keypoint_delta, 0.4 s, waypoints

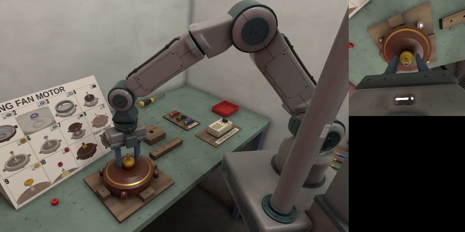R -123 486 543, 0 100 -1, 86 0 52, 47. Camera 590, 3 51 86, 100 -5 0

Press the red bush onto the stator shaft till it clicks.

R498472499499499500500499499
